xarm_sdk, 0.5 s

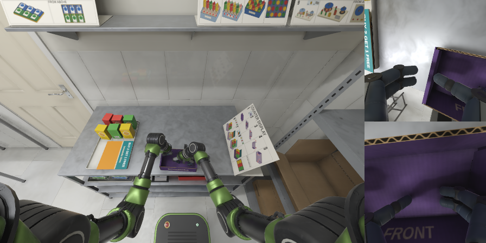R 475 -10 843, 1 1 -100, -5 -100 -1, 48, tips 0 -33 130, 12 33 131, -12 33 131. L 506 149 913, 9 34 -94, 5 -94 -34, 28, tips 0 24 129, 12 -21 130, -12 -22 131. Base. Head 0 50. Camera 106 1 1749, 64 0 -77, 0 -100 0
right.set_servo_cartesian([475.1, -9.9, 843.4, -179.2, -0.3, -2.8])
right.set_gripper_position(325)
right.move_thumb(0.0, -32.6, 129.5)
right.move_index(11.5, 32.8, 130.7)
right.move_middle(-11.5, 32.6, 130.7)
left.set_servo_cartesian([505.8, 149.5, 912.6, -160.2, -6.1, 1.1])
left.set_gripper_position(190)
left.move_thumb(0.0, 23.5, 128.6)
left.move_index(11.5, -21.2, 130.4)
left.move_middle(-11.5, -22.4, 130.7)
base.move(0.0, 0.0, 0.0)
head.move(0.0, 50.4)

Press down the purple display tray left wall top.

right.set_servo_cartesian([473.1, -13.1, 832.5, -179.8, 0.0, -3.0])
right.set_gripper_position(363)
right.move_thumb(0.0, -33.9, 131.5)
right.move_index(11.5, 35.5, 131.6)
right.move_middle(-11.5, 37.4, 132.5)
left.set_servo_cartesian([507.4, 161.2, 900.4, -155.4, -6.1, 1.2])
left.set_gripper_position(179)
left.move_thumb(0.0, 23.1, 129.2)
left.move_index(11.5, -20.3, 130.6)
left.move_middle(-11.5, -21.7, 131.0)
base.move(0.0, -0.1, 0.0)
